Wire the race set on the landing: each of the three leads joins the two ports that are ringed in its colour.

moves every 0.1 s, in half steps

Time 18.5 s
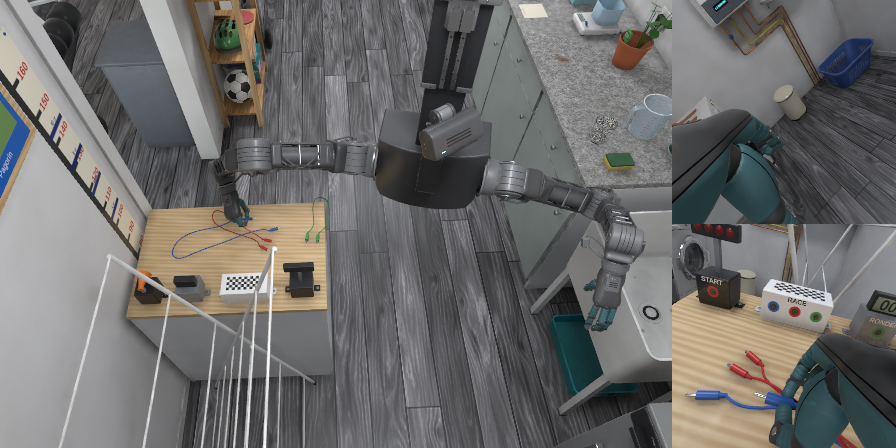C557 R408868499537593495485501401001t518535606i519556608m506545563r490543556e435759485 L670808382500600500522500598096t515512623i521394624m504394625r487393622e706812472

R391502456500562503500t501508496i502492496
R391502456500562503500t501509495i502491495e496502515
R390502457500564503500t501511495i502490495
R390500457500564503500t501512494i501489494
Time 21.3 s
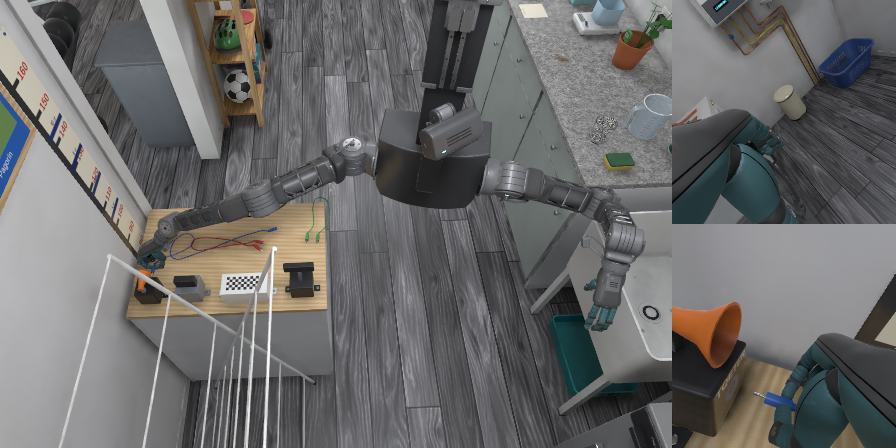C557 R328873454498594467400500506001t518535606i519556608m506545563r490544556e436791469 L670808382500600500522500598096t515512623i521394624m504394625r487393622e706812472

R501498462497492500500e504522493
R499496476e504510495
R500500482e503506497
R500500487
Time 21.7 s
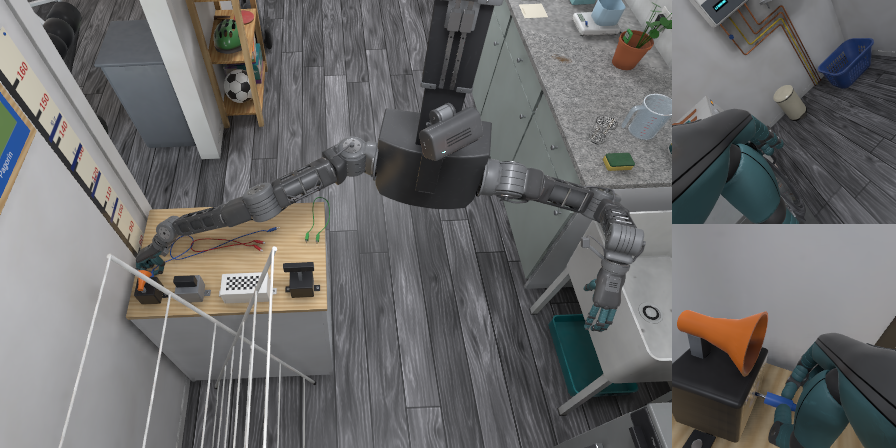C557 R328873449499594466400500504001t518535606i519556608m506545563r490544556e437794468 L670808382500600500522500598096t515512623i521394624m504394625r487393622e706812472

R501498490
Rt501507497i501494496
Rt501508496i501492495
Rt502509496i502491495
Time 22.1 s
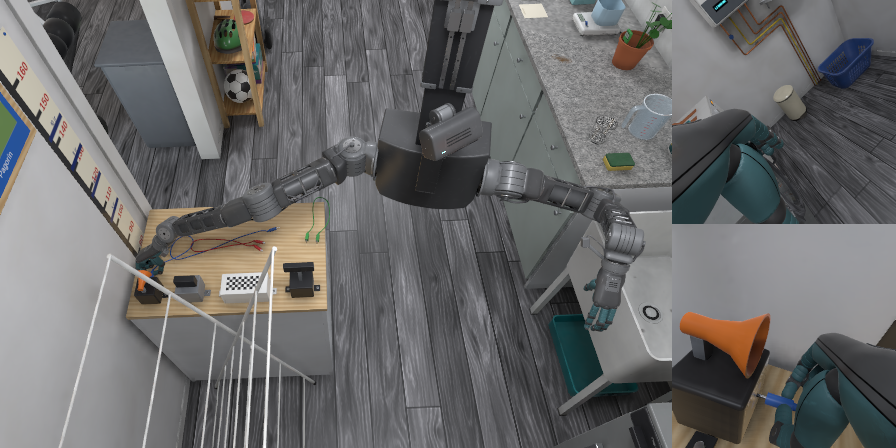C557 R328872449499594466400500504001t518535606i519556608m506545563r490544556e437794468 L670808382500600500522500598096t515512623i521394624m504394625r487393622e706812472

Rt502511495i502490494
Rt502514493i503487492m500500501r500499500
R500502500t504523485i505480484r500499501
R497504503497498500500t505529479i507475478
R498502499494496500500e498508506
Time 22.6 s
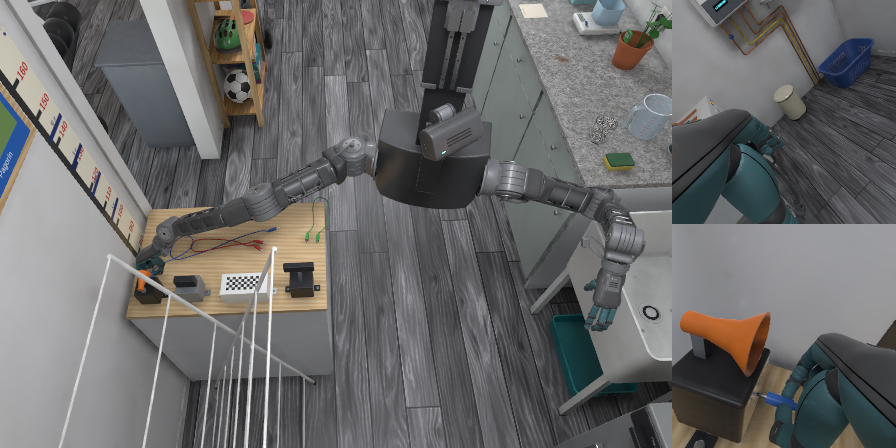C557 R328873449499594465400500503000t518535606i519555608m506545563r490543556e437795468 L670808382500600500522500598096t515512623i521394624m504394625r487393622e706812472

R501498490494496500500i507474478r500500499
R500496482494498500500m500500499
R501496474
R502496470
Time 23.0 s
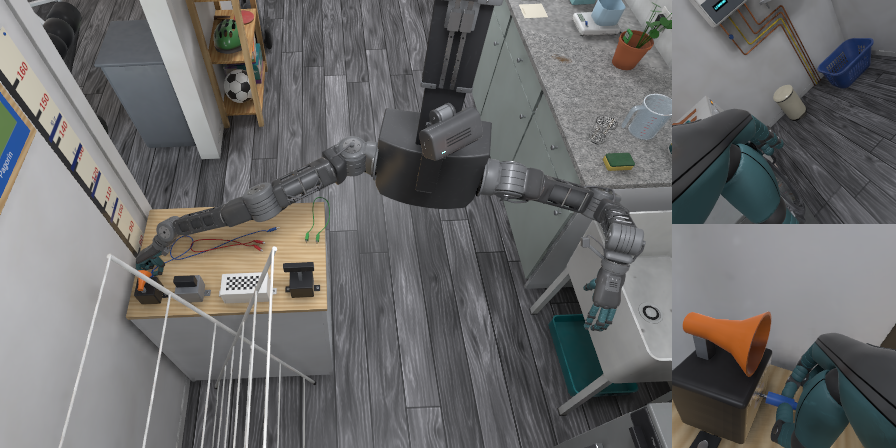C557 R328873447499593462400500502000t517536606i519556608m506545563r490543556e437796469 L670808383500600500522500598096t515512623i521394624m504394625r487393622e706812472

R503496471500502500500
R501496467
R502496463
R503496459497502500500
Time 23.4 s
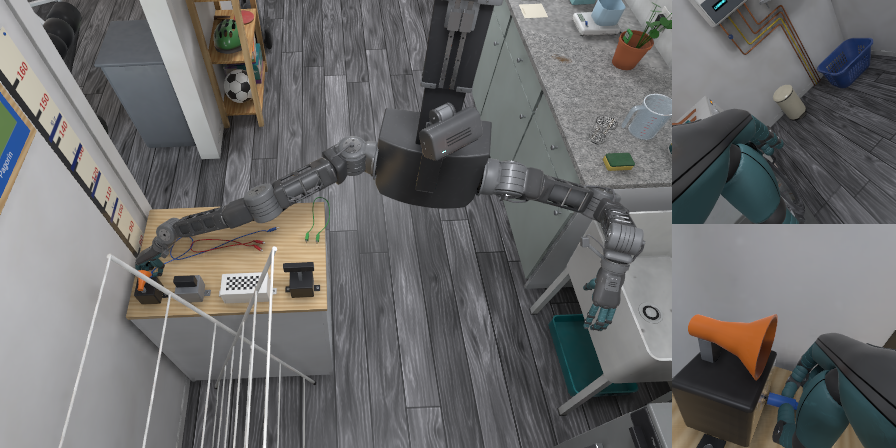C557 R328873447499593463400500503000t515537606i519556608m506545562r490543556e437796468 L670808383500600500522500598096t515512623i521394624m504394625r487393622e706812472

R505494457
R504496464
R502496473498494499500
R501498483
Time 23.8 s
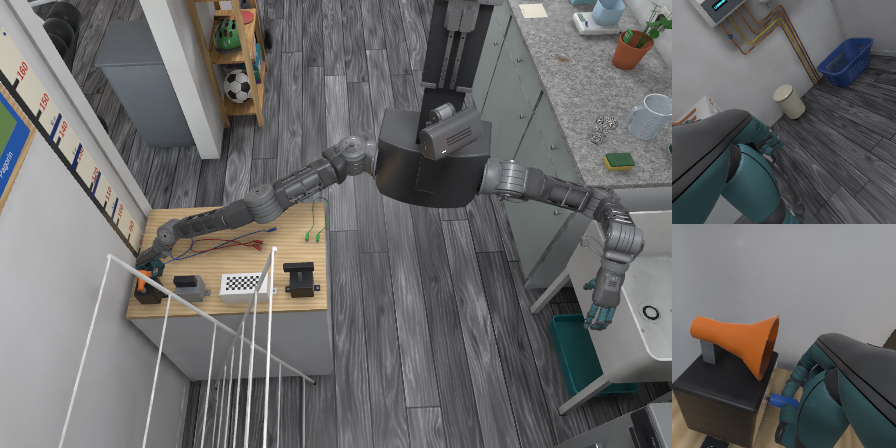C557 R328873446498593463400500504000t514537606i519556608m506545562r490543556e437796467 L670809383500600500522500598096t515512623i521394624m504394625r487393622e706812472

R502500488498494499500
R502500488
R502498486500496500500
R502498486
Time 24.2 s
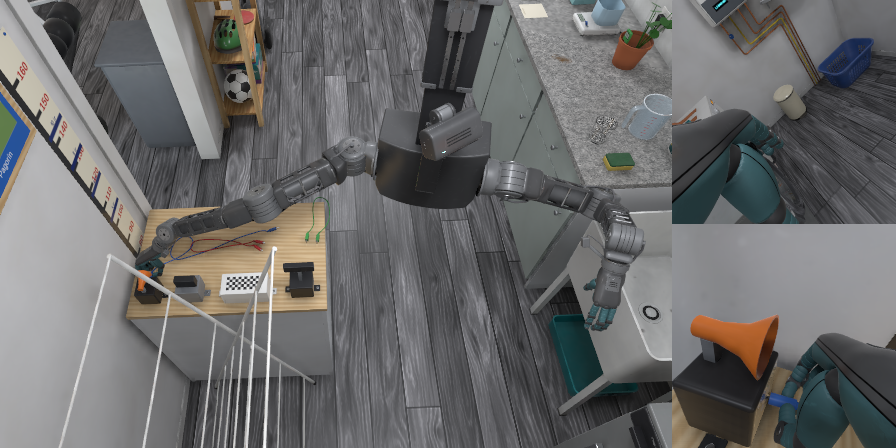C557 R328873446499593463400500502000t515537606i519556608m506545562r490543556e437797468 L670808383500600500522500598096t515512623i521394624m504394625r487393622e706812472

hold
R502500488t505522485i505479484
R502500494503504500500t502508496i502492496
R503502503507510501500t500499500i500501500
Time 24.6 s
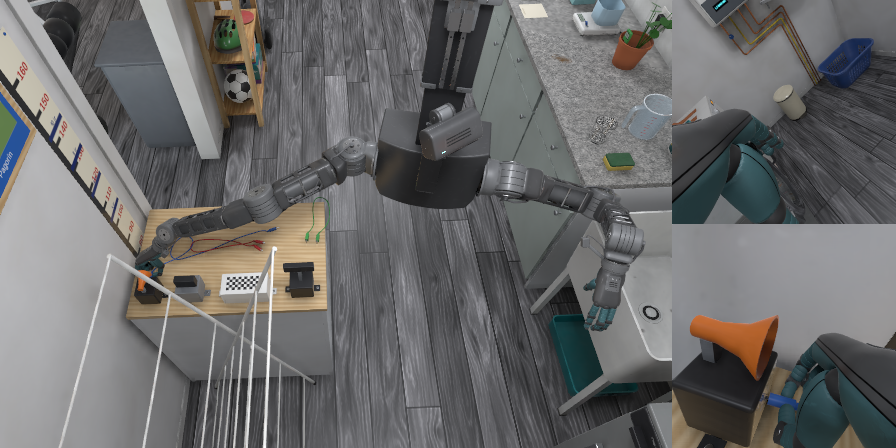C557 R328873446498593464400500503000t515536606i519556608m506545562r490543556e437796468 L670808382500600500522500598096t515512623i521394624m504394625r487393622e706812472

R502502504506508500500t500497500i499503500
R502502504503504500500t500495500i499504500
Rt501491501i499509499m500499505r500498504
Rt502493501i499508499m500499506r500497506
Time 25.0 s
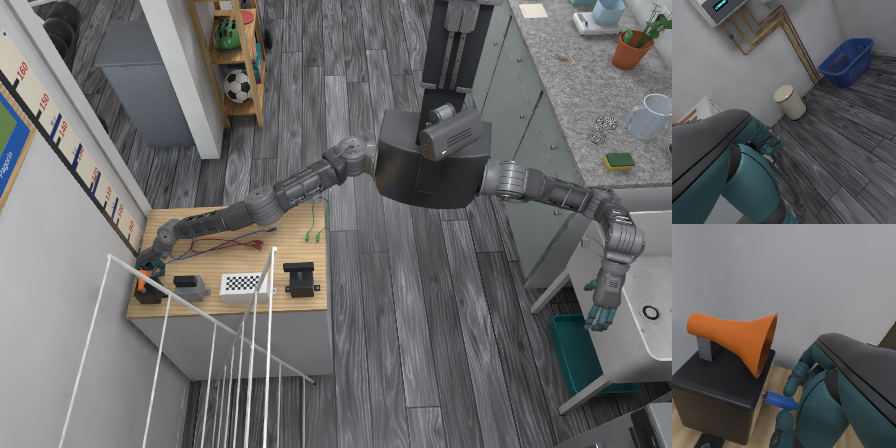C557 R328873447497594466400500506010t515528606i518564608m506544565r490541558e438796466 L670808382500600500522500598096t515512623i521394624m504394625r487393622e706812472

R500500503501498498500t502498500i499504500m500500507r500498508
R500500506503496500500m500500506
R498500514503494500500m500500505r500500504
R499500520503490500500t501505500i501495500m500500504
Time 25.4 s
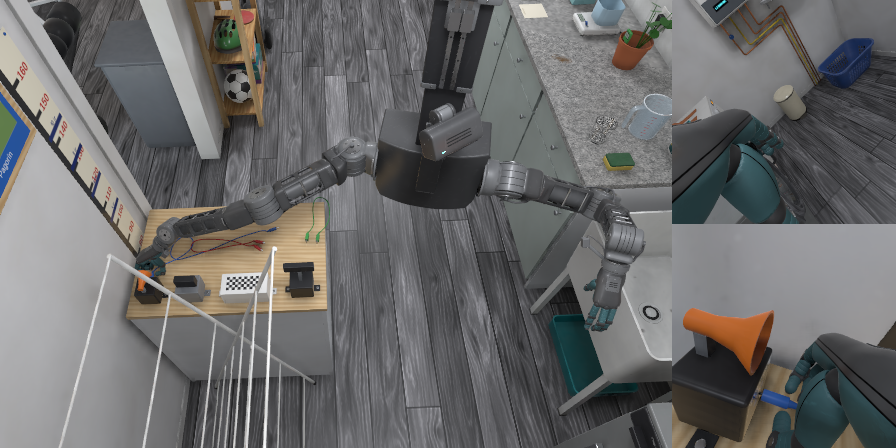C557 R328873449499595467400500503011t517528606i517566608m506544573r490540565e438796467 L670808382500600500522500598096t515512623i521394624m504394625r487393622e706812472

R498500522503490500500
R499500517503492500500i500495500
Ri500495500
Rt500501500i501495500
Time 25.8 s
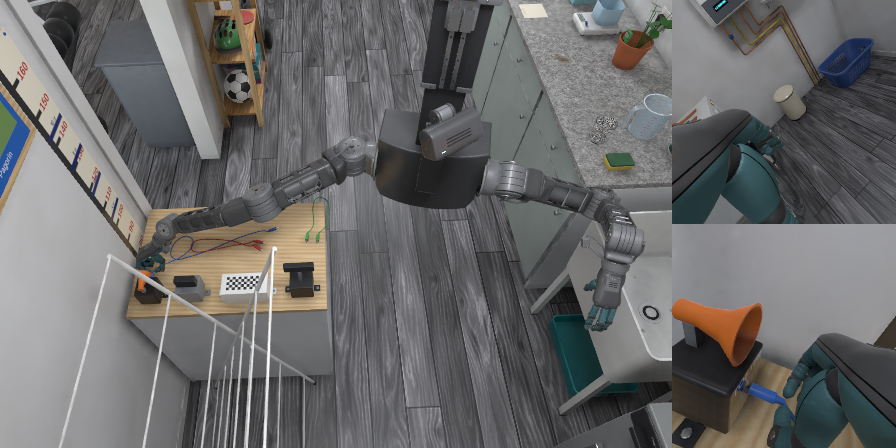C557 R328873452501595469400500498003t518533606i518559608m506544574r490540566e437796469 L670808382500600500522500598096t515512623i521394624m504394625r487393622e706812472

Rt500502500i501495500
Rt500503500i501495500
Rt500504500i500495500
Ri501495499
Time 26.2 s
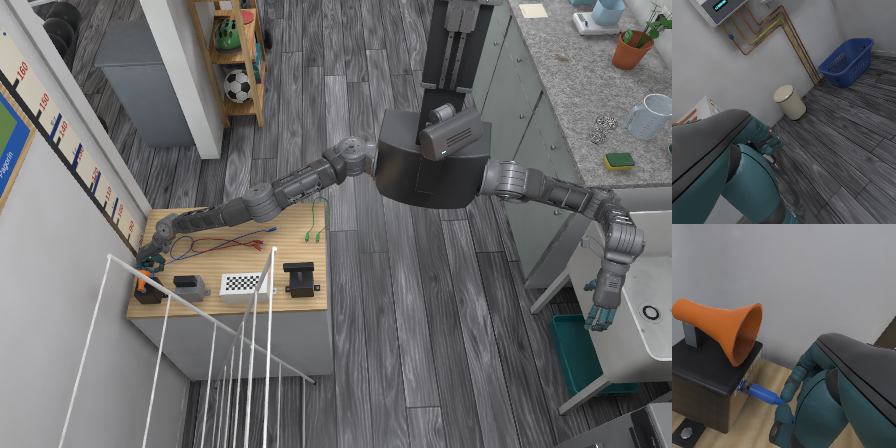C557 R328873452501595469400500498000t518535607i519554609m506544574r490540566e437796469 L670808382500600500522500598096t515512623i521394624m504394625r487393622e706812472

Rt500504499i500500499
Rt500504499
Rt500503498i500495498m500500499
Rt501505496i502491496m500500497r500501498
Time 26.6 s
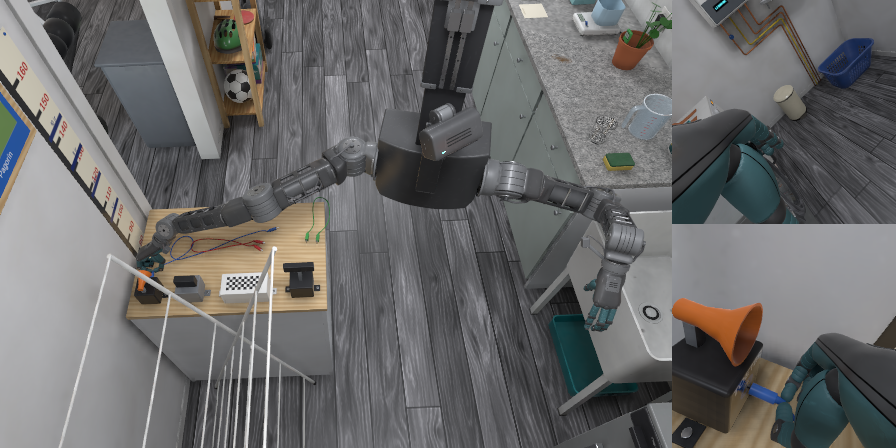C557 R328873452501595469400500499000t517537607i519554608m506544574r490540566e437796469 L670808382500600500522500598096t515512623i521394624m504394625r487393622e706812472

R499500502t501508495i502488494r500500497
R498500506t501509495m500500497r500500497
R498502509503500500500m500500497r500500497
R500500503t501510495m500500497r500500497
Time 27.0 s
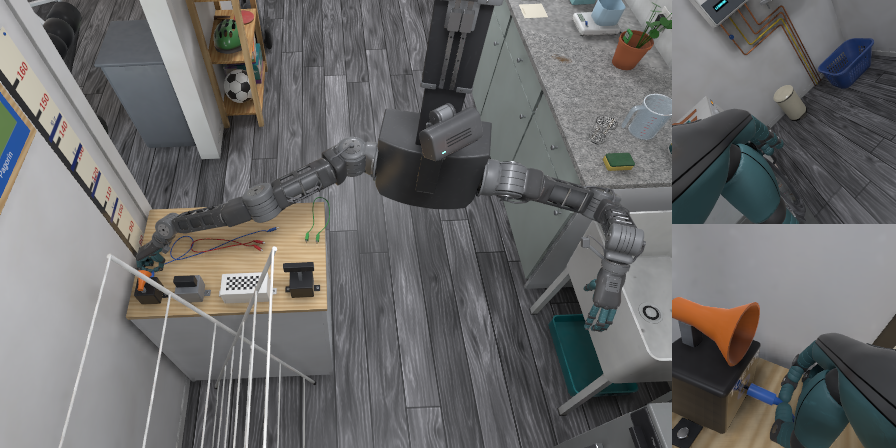C557 R328873453501595470400500498000t518536606i521552608m506544570r490540561e436797469 L670808382500600500522500598096t515512623i521394624m504394625r487393622e706812472

R504498493m500500497r500500497
R503496484i501490494m500500497r500501497
R504496477m500500497r500501497
R505496473m500500497
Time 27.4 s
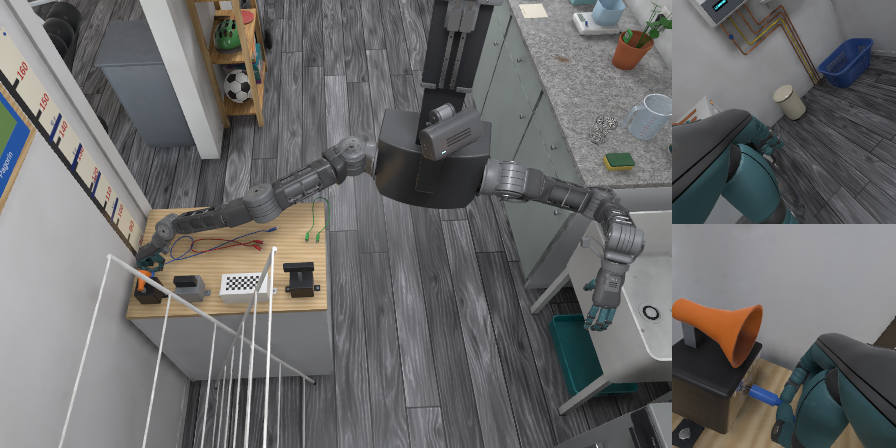C557 R328873452500596471400500499000t517537607i519552608m506544566r490541558e437797468 L669808382500600500522500598096t515512623i521394624m504394625r487393622e706812472

R504496467m500500497r500501498
R504496461m500501498
R505496457m500501498r500501499
R507496454497496500500r500501499
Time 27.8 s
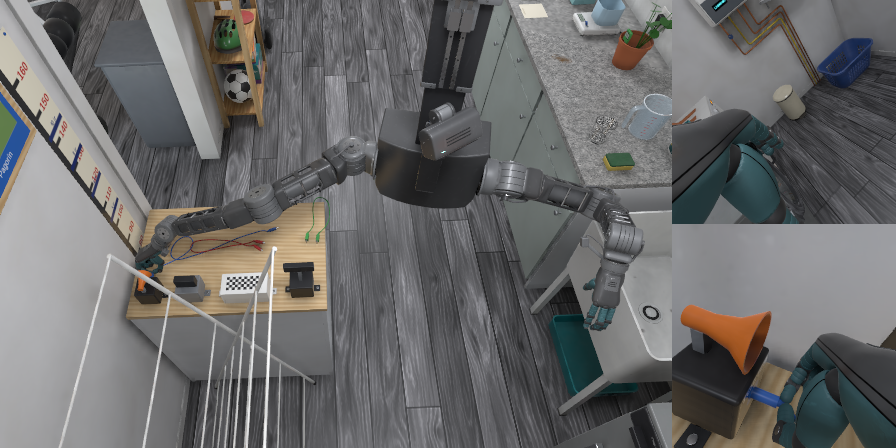C557 R328872450500596471400500500000t516537606i519552608m507545563r490542556e437797468 L669809383500600500522500598096t515512623i521394624m504394625r487393622e706812472

R509498455
R508498450
R509498445
R510498448
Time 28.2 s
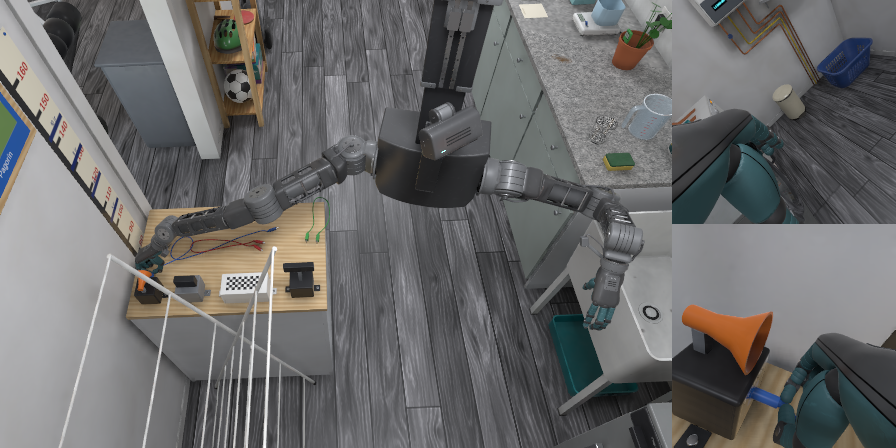C557 R328872450500596471400500500000t515536606i519552608m507545562r490543555e438798467 L669809383500600500522500598096t515512623i521394624m504394625r487393622e706812472

R509498452
R507498464
R508500475
R506500484e496492502
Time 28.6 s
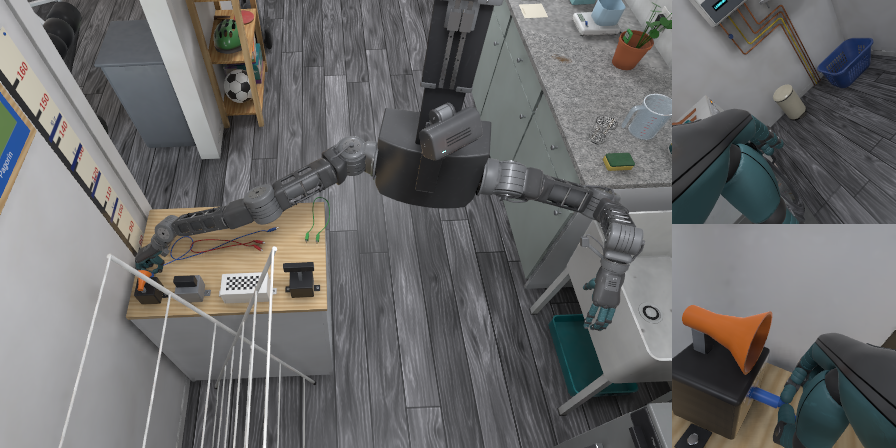C557 R328872450500596470400500499000t515536606i519552608m507545562r490543555e438797467 L670809383500600500522500598096t515512623i521394624m504394625r487393622e706812472

R505502488
R505502488
hold
hold
R504504498
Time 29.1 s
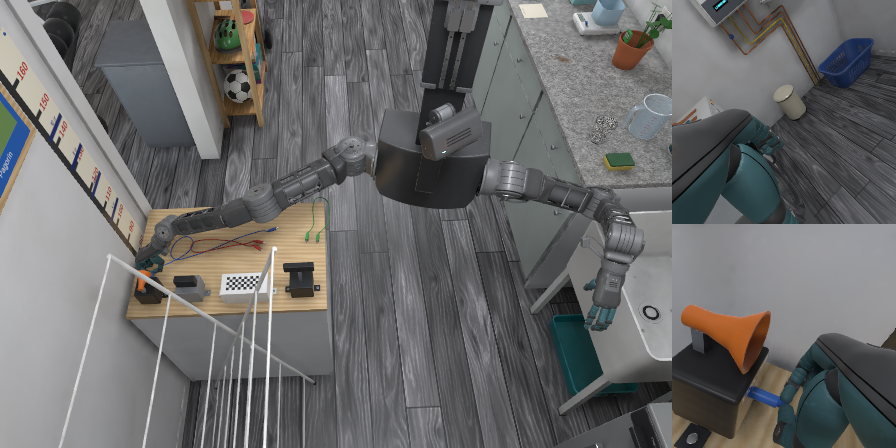C557 R328872450500595470400500498000t515536606i519552608m507545562r490543555e437796468 L670808382500600500522500598096t515512623i521394624m504394625r487393622e706812472

R504504508
R502504510
R502504507
R503502497
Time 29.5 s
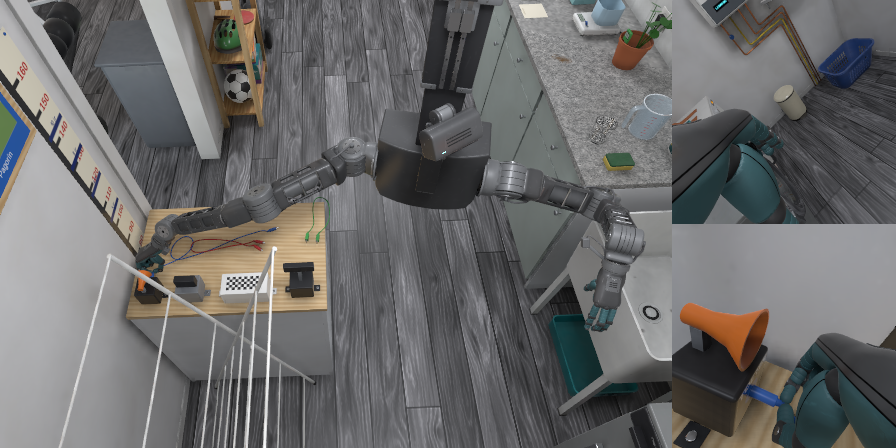C557 R328872451501595470400500498000t516536607i519552608m507545562r490543555e437796468 L670808382500600500522500598096t515512623i521394624m504394625r487393622e706812472

R503502490
R503502490
hold
hold
R501500496t503509495i502492494m500500501r500500501
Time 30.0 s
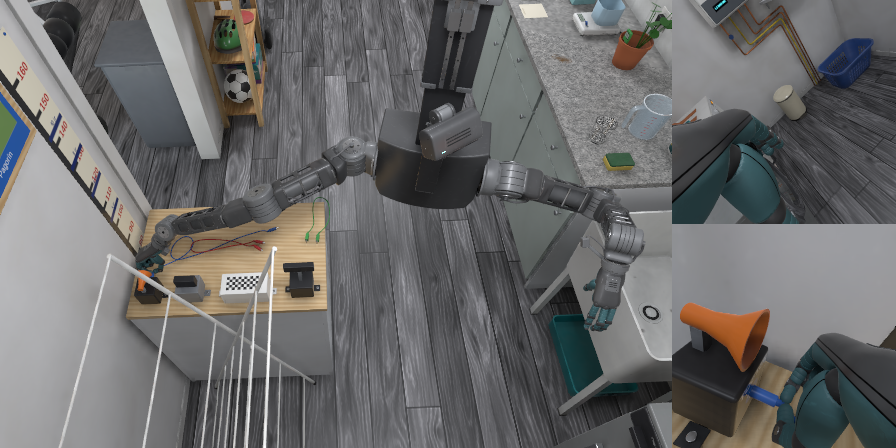C557 R328872450500595470400500498000t516536607i519552608m507545562r490543555e437796468 L669808382500600500522500598096t515512623i521394624m504394625r487393622e706812472

R500500497t502503497i500500497m500500504r500499505
Rt502495499i499510499m500499509r500498508
Rt501492501i498513500m500499506r500500507
R500496500t501492502i499511501m500500503r500499505
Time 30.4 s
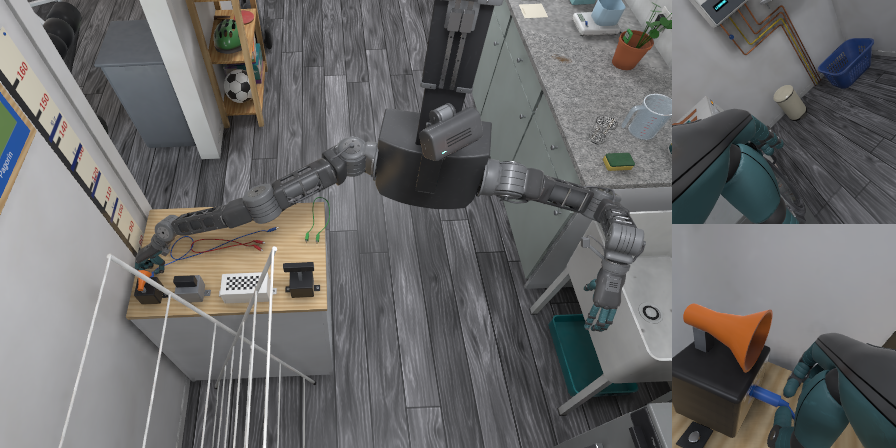C557 R328872450501595470400500498008t517530606i518563607m507544570r490542563e437797468 L670808382500600500522500598096t515512623i521394624m504394625r487393622e706812472

R499490504t500496501m500500502r500499503
R499480510t500499500i500501500m500500504
R500468516
R498454530
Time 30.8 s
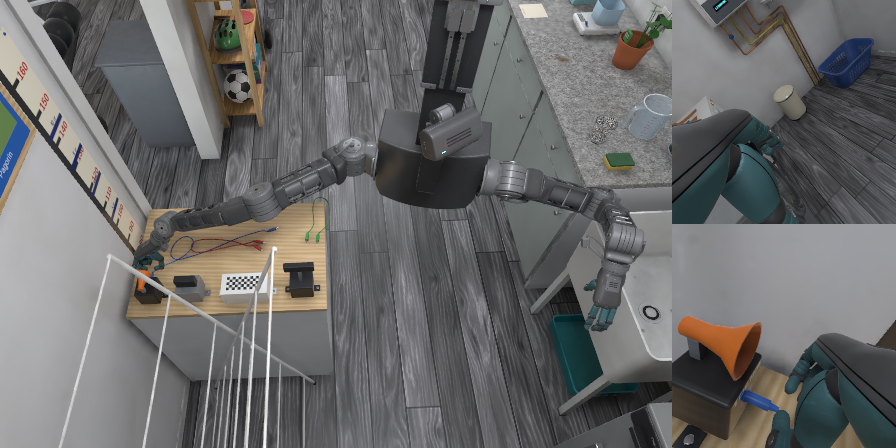C557 R328868452501595470400500498011t518528607i518565608m507544574r490540566e437794467 L670808382500600500522500598096t515512623i521394624m504394625r487393622e706812472

R498446546501502498500
R500450565508502499500e502450501
R505458578516504500500e503454497
R509470583526506501500e512470486
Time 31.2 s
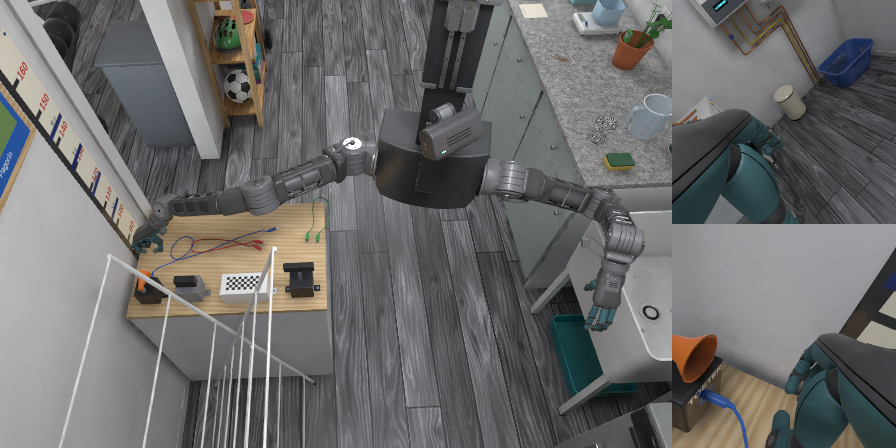C557 R329858466500597476400500500011t518528607i518565608m507544574r490540566e437784467 L669808382500600500522500598096t515512623i521394624m504394625r487393622e706812472

R513482581533506501500e515492476
R513488563530506502500
R510496545523506501500
R505498522513504500500
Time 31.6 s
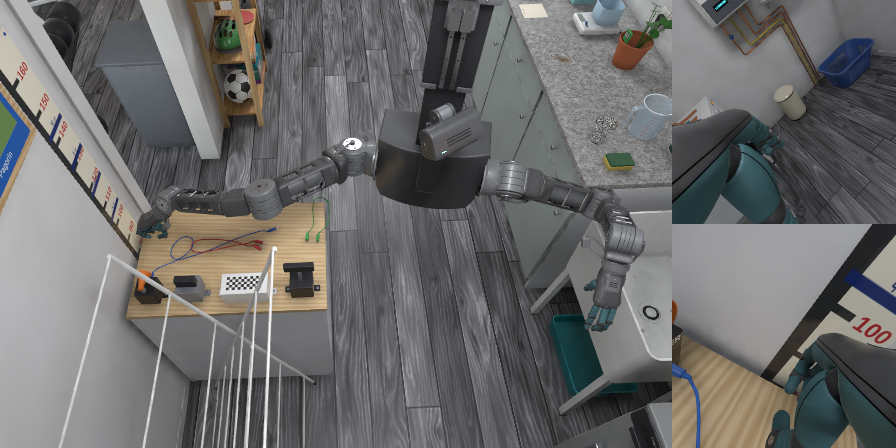C557 R331856478499600495400499504011t518528607i518565608m507544574r490540566e440783462 L670808382500600500522500598096t515512623i521394624m504394625r487393622e706812472

hold
hold
hold
B499500497
B495499487
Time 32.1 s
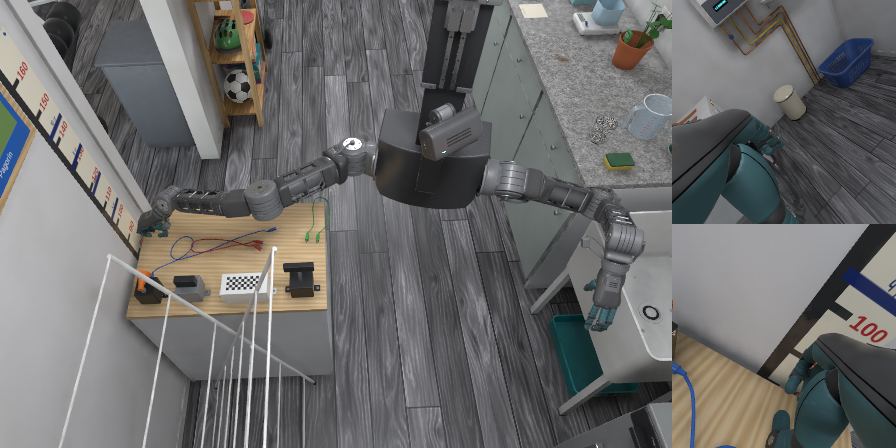C557 R331856479499600496400499504011t518528607i518565608m507544574r490540566e440784462 L669808382500600500522500598096t515512623i521394624m504394625r487393622e706812472

B489497472
B483495456
B479494443
B475492433
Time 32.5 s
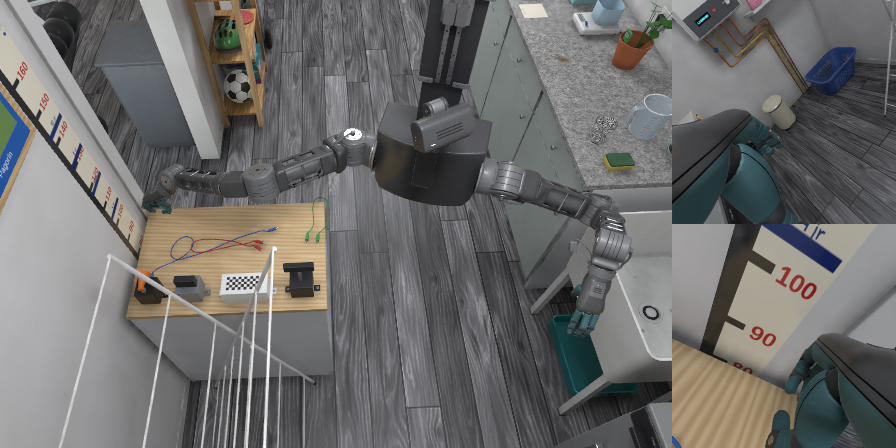C557 R330856512499600496401499516011t518528607i518565608m507544574r490540566e437784483 L655808378500600500532500595096t515512623i521394624m504394625r487393622e702812463

B473489426
B472487423
B472486422
B474485425
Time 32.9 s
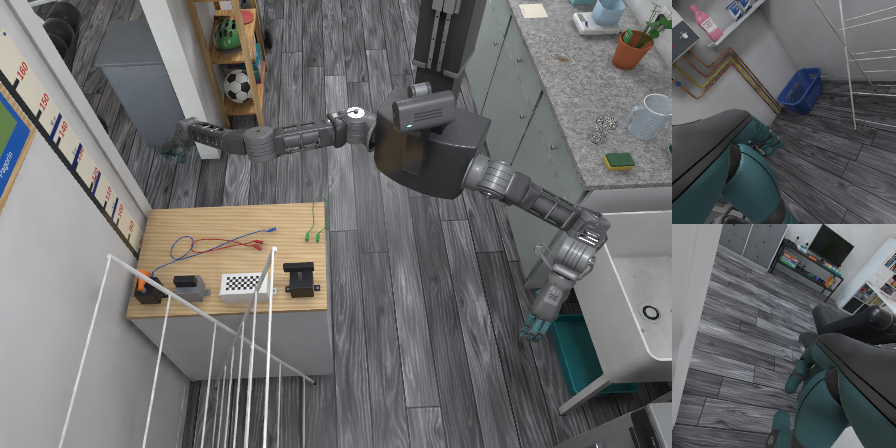C557 R335856576498600497407499536011t518528607i518565608m507544574r490540566e433784524 L625808375500600500552500585096t515512623i521394624m504394625r487393622e689812448

B477485432
B482487441
B486489453
B491492467
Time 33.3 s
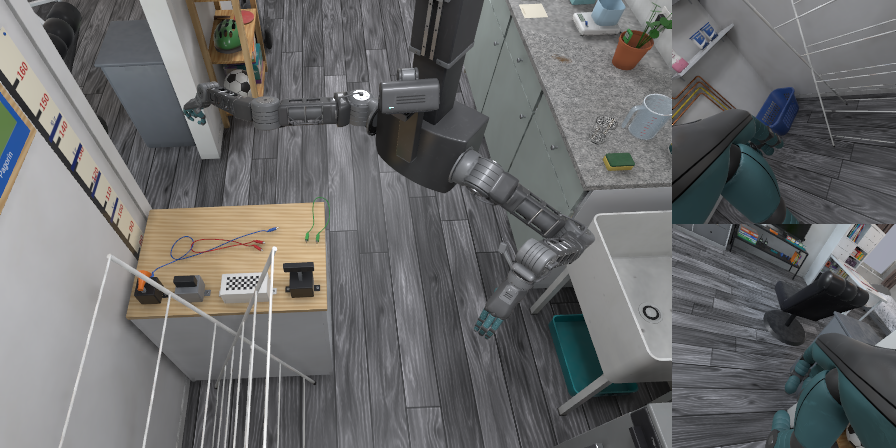C557 R348856626497600497414499552011t518528607i518565608m507544574r490540566e436784558 L598808378500600500566500575096t515512623i521394624m504394625r487393622e674812439

B495495483
hold
hold
hold
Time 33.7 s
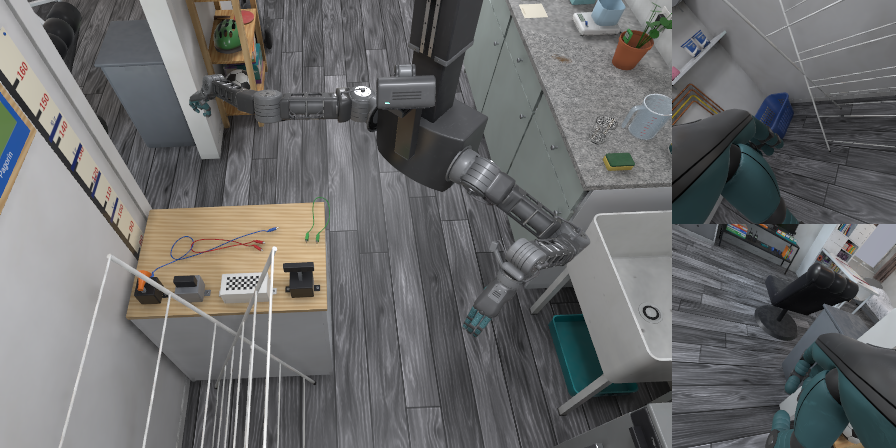C557 R351856633497600497416499554011t518528607i518565608m507544574r490540566e436784564 L594808379500600500568500573096t515512623i521394624m504394625r487393622e671812438

hold
hold
hold
R500500500
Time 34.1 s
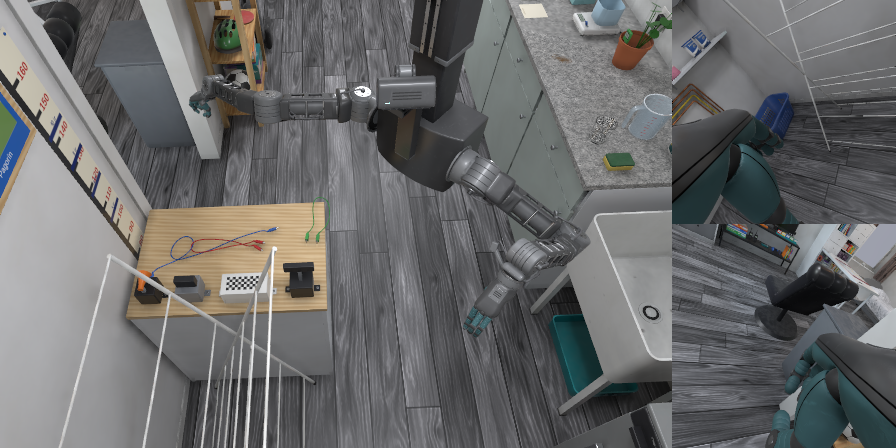C557 R351856633497600497416499554011t518528607i518565608m507544574r490540566e436784563 L594808379500600500568500573096t515512623i521394624m504394625r487393622e671812438

R500498506500502503500
R501496514500506503500e501514496
R502494520502508504500e500522494
R504494524502510507500e500524494
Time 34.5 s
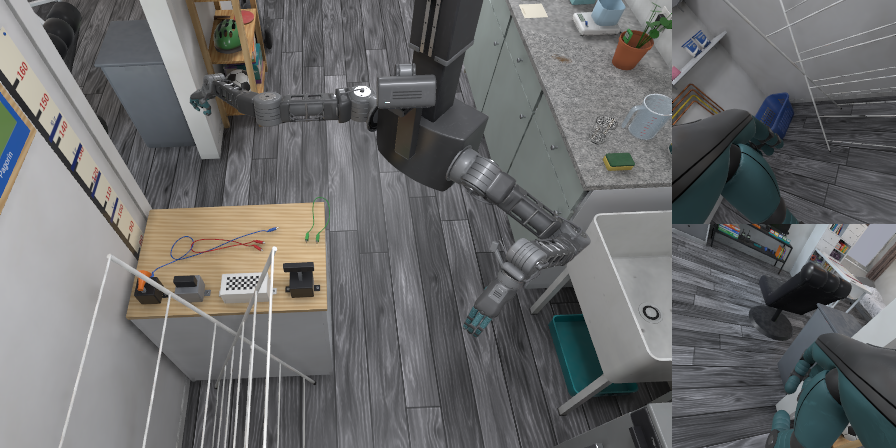C557 R351855636495600498418497558011t518528607i518565608m507544574r490540566e436786563 L594808379500600500568500573096t515512623i521394624m504394625r487393622e671811438

R502490528502512510500e501526496 Le500502497
R500484534503514513500e500534497
R497476534504512514500e502540494
R495472535504512517500e505542494
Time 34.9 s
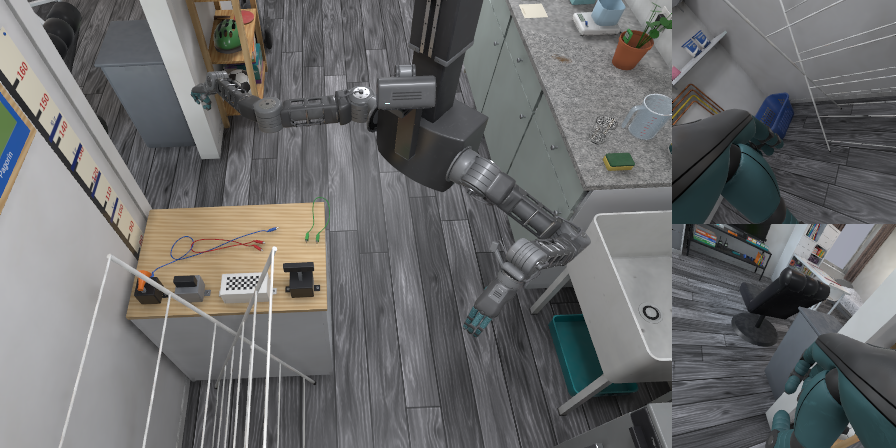C557 R350851643486599501424488564011t518528607i518565608m507544574r490540566e437792562 L594808379500600500568500573096t515512623i521394624m504394625r487393622e671812438

R491464532505512519500e504550498
R487456525505510522500e508554496
R480452515505506525500e510560498
R475446502505502528500e514566499
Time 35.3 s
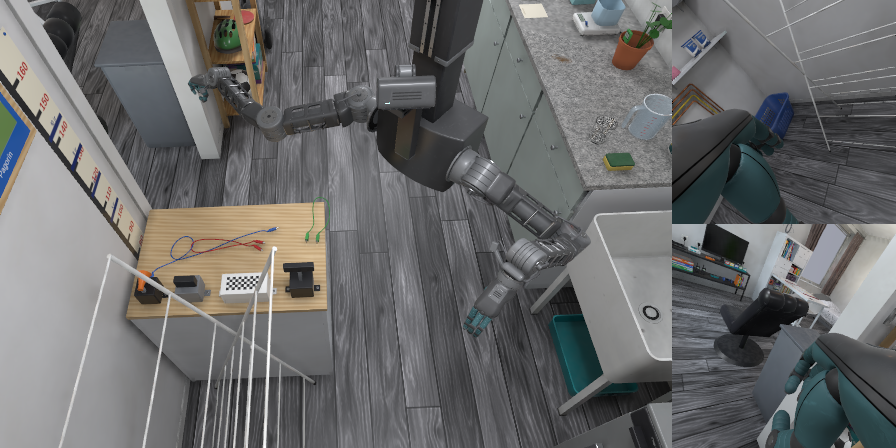C557 R347841648470595506432474568011t518528607i518565608m507544574r490540566e438803562 L594808379500600500568500573096t515512623i521394624m504394625r487393622e671812438

R469442487504498529500e517564499
R465444468503492531500e520570504
R460446448501486530500e525572508
R458454423500480528500e527574512
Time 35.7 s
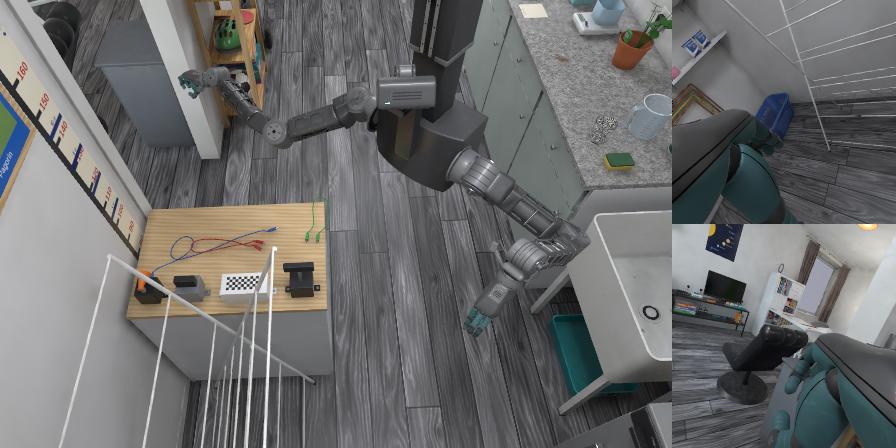C557 R338829641451587506434459563011t518528607i518565608m507544574r490540566e442817563 L594808379500600500568500573096t515512623i521394624m504394625r487393622e671812438

R459464400497474526500e532574514
R462482377495466522500e537576518
R469500357492460516500e542574525
R480518334488454511500e545570527
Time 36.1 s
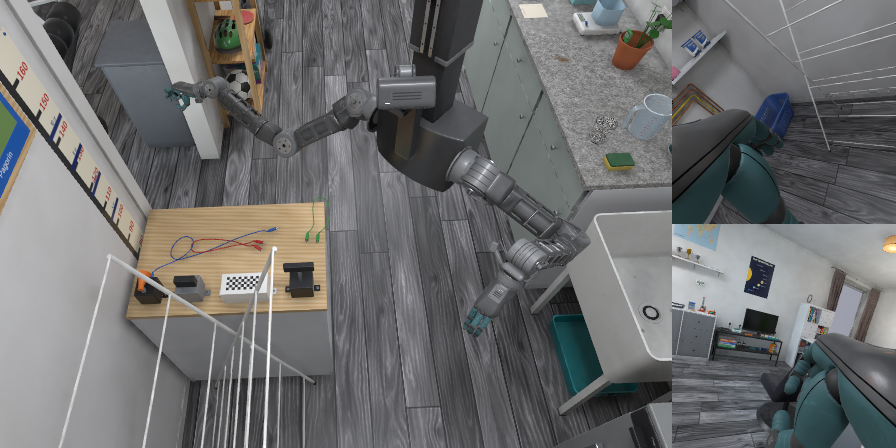C557 R330825614440579489427451548011t518528607i518565608m507544574r490540566e449832566 L594808379500600500568500573096t515512623i521394624m504394625r487393622e671812438

R495532316486450504500e548566530
R513546292485442496500e548560530
R537554270489436488500e544550529
R557552261494434485500e538538524
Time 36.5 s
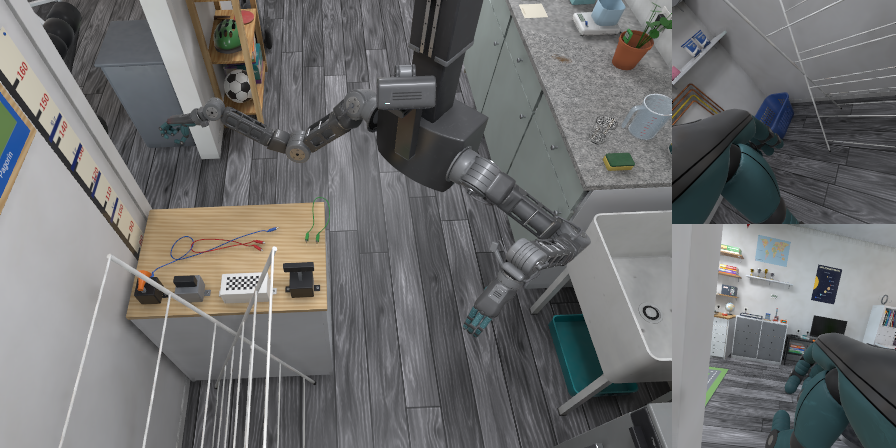C557 R334834569454580461411457518011t518528607i518565608m507544574r490540566e458844572 L594808379500600500568500573096t515512623i521394624m504394625r487393622e671812438

R578546267501434483500e528526516
R590540283507434482500e517516511
R602534304511436483500e509508505
R611534324514440483500e506504502
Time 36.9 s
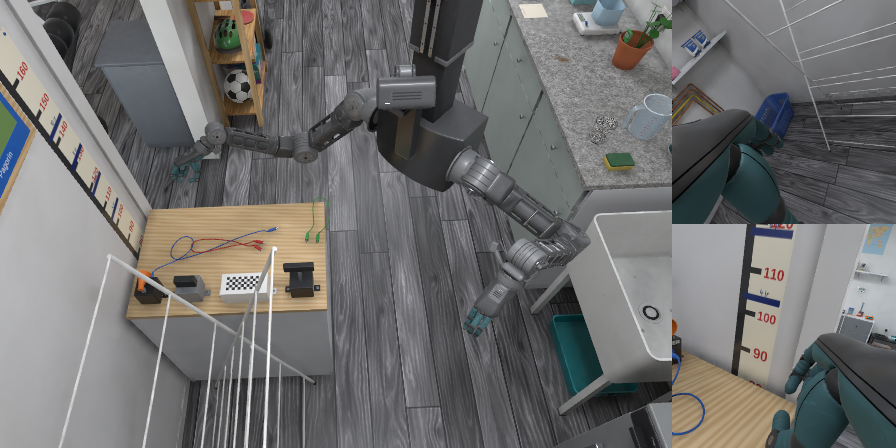C557 R354843525484586452408469475011t518528607i518565608m507544574r490540566e463848574 L594808379500600500568500573096t515512623i521394624m504394625r487393622e671812438

R617534345516444484500e504502501
R619538365517446486500e503504500
R618540387516450487500e501504498
R614538408514454486500e503502500
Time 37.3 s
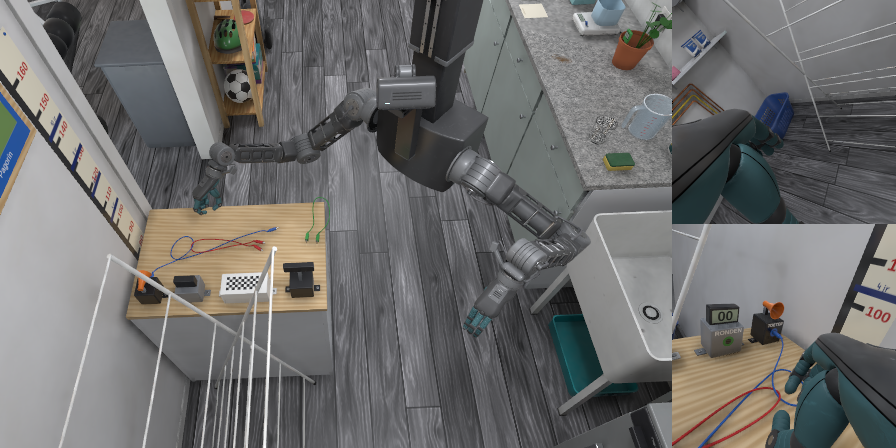C557 R379852499509592462421483441011t518528607i518565608m507544574r490540566e464849574 L594808379500600500568500573096t515512623i521394624m504394625r487393622e671812438

R608536424513460487500e503500500
R598534439512464489500e503502500
R587530453511468491500e501502498
R572526467508474491500e500502500
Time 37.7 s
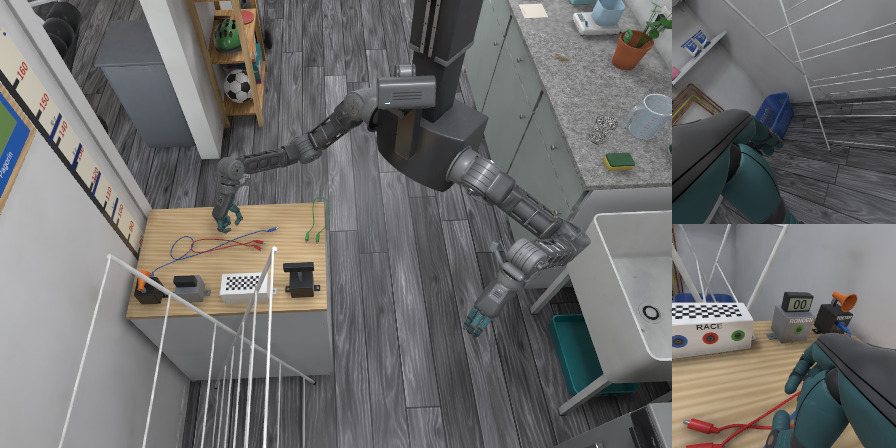C557 R400860487524593474437495423011t518528607i518565608m507544574r490540566e465850574 L594808379500600500568500573096t515512623i521394624m504394625r487393622e671812438

R556520477506480492500
R540514484505486494500
R525506489503492497500
R512502495501496498500
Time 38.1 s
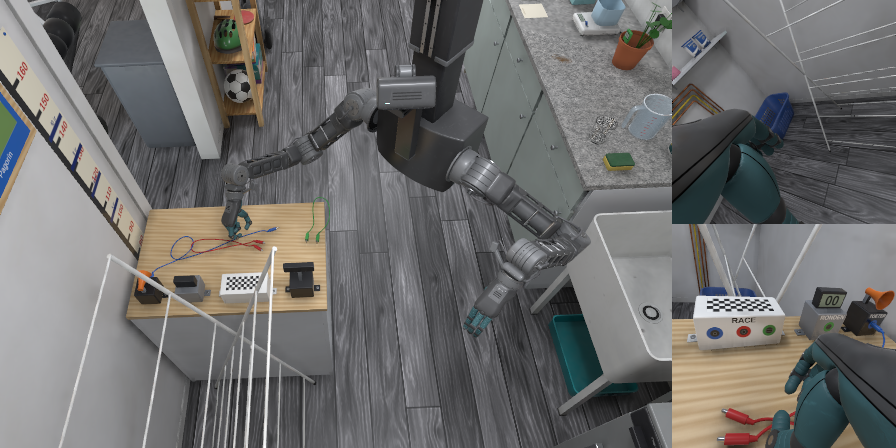C557 R408862484529593479443499418011t518528607i518565608m507544574r490540566e465850574 L594808379500600500568500573096t515512623i521394624m504394625r487393622e671812438

R503502500
hold
hold
hold
hold
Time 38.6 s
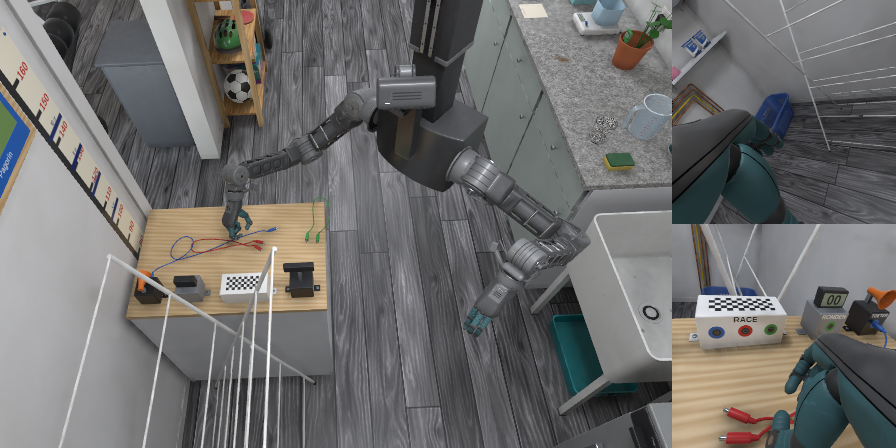C557 R408862485530593479444500417011t518528607i518565608m507544574r490540566e465850574 L594808379500600500568500573096t515512623i521394624m504394625r487393622e671812438

R511506493503506505500
R523518485511514512500
R543534471519524521500
R555546463525532526500
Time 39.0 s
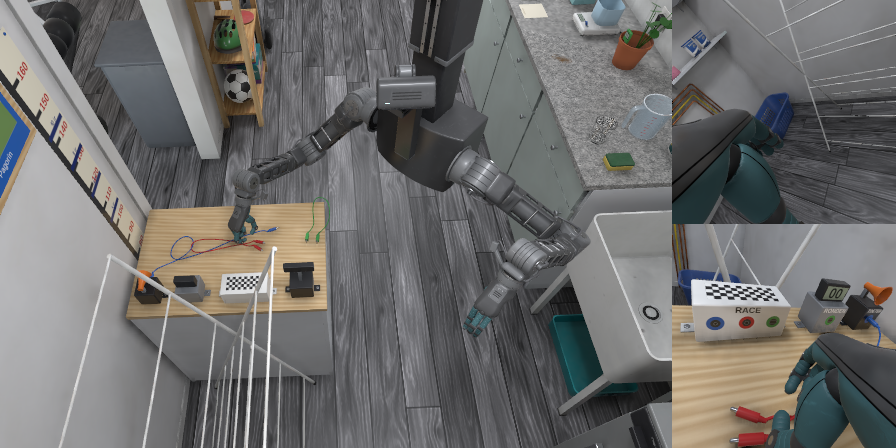C557 R413867481518597485434501425011t518528607i518565608m507544574r490540566e468853574 L594808379500600500568500573096t515512623i521394624m504394625r487393622e671812438

R554548464521530525500
R540544471516524521500
R520540485510514513500
R508534494
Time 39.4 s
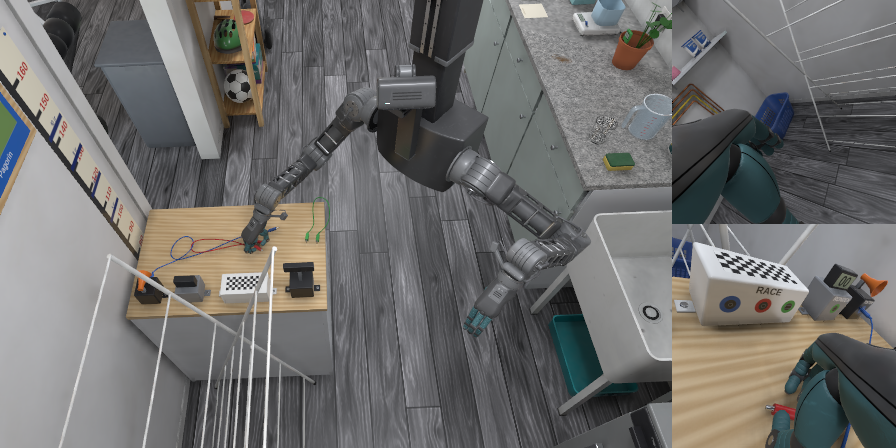C557 R419876476504600493424499435011t518528607i518565608m507544574r490540566e474857572 L594808379500600500568500573096t515512623i521394624m504394625r487393622e671812438

R500526500
R499516502
R499508502
R500504500
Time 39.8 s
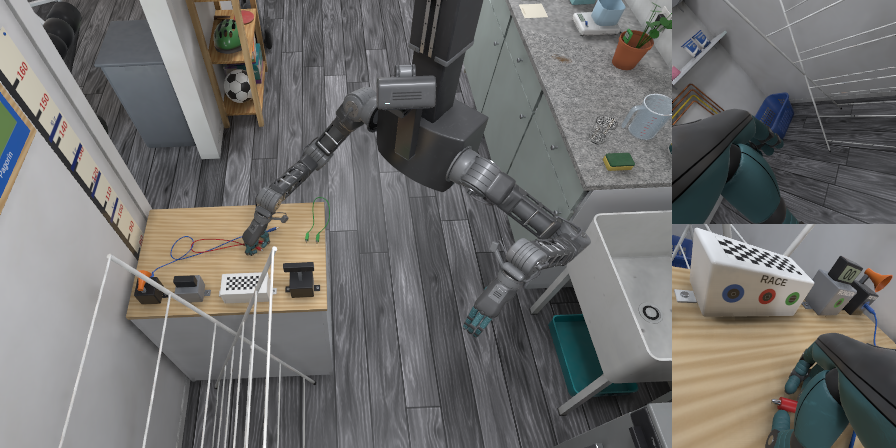C557 R419879476504600493424499435011t518528607i518565608m507544574r490540566e475858573 L594808379500600500568500573096t515512623i521394624m504394625r487393622e671812438

hold
hold
hold
Rt500505499i500495500
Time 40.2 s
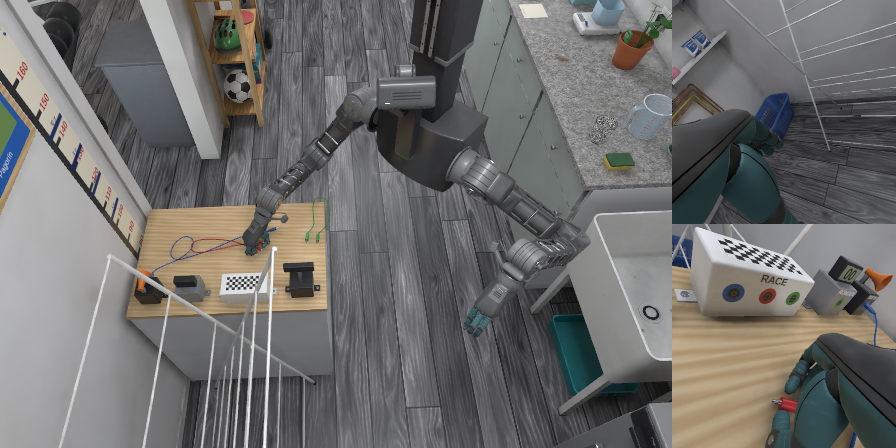C557 R419879476504600493424499435011t518529607i518565608m507544574r490540566e475858573 L594808379500600500568500573096t515512623i521394624m504394625r487393622e671812438

hold
Rt500504500i501495500
Ri501495500
Rt500501500i501495500
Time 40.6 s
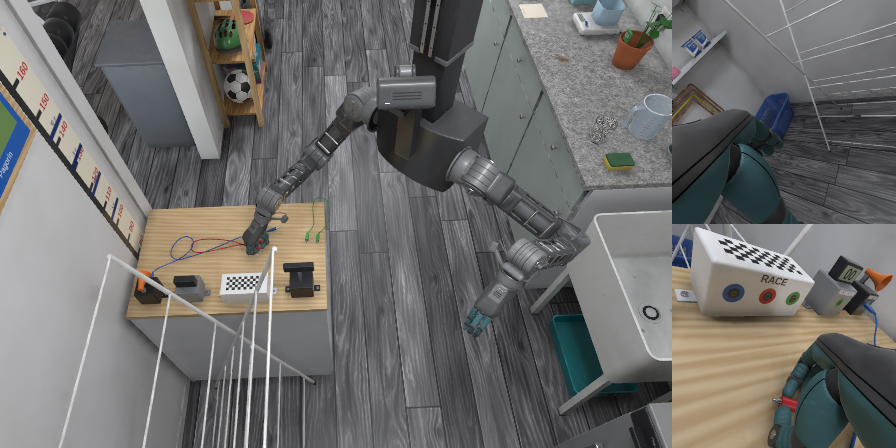C557 R419879476504600493424499435003t518533607i519558608m507544574r490540566e475858573 L594808379500600500568500573096t515512623i521394624m504394625r487393622e671812438

R504500498t500502500i500495500
R511500493t500500499i500499499
R520500488t500503498i500497498m500500498r500500498
R528500482t501506496i501495496m500500497r500500497
